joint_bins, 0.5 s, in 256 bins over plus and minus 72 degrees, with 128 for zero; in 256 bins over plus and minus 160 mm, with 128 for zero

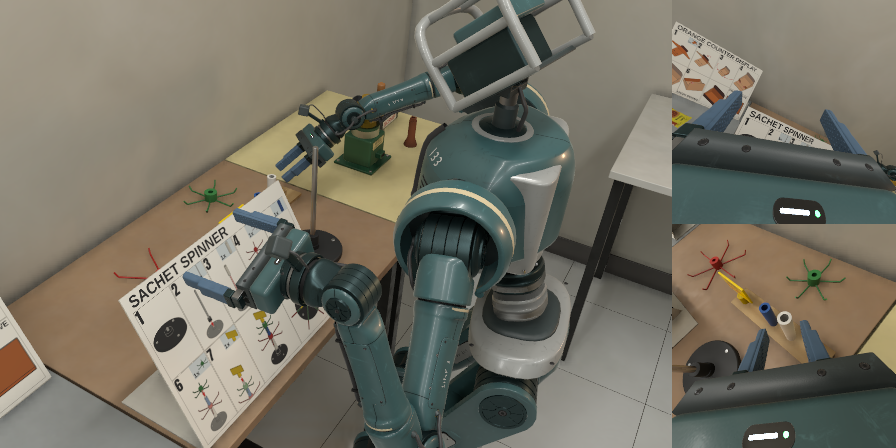R joints 73 69 -93 104 -93 22 -9, 537 -249 105, 59 51 -63, 65 -76 0, 44. L joints -8 39 70 141 -96 74 15, 338 416 404, 98 -16 -7, -13 -95 29, 110. Torso joints 370. Base. Camera -59 1084 1004, 26 -77 -58, -93 -36 5

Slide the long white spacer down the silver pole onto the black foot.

126 125 128 125 127 126 128 103 128 128 128 128 128 128 128 255 128 128 128 128
